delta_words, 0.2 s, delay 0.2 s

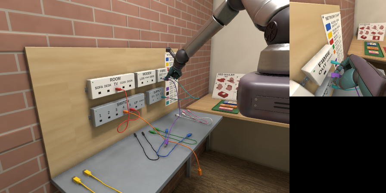R 143 154 1109, -56 73 38, 56 0 83, 2, tips 13 35 125, 18 59 126, 6 45 62, -10 44 55, -22 42 51. Base. Camera 1278, -1 24 97, 100 4 0

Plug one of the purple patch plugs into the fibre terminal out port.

R right 0 close 2t504519494i501483494m500500500r500499500l500500500 B500500500
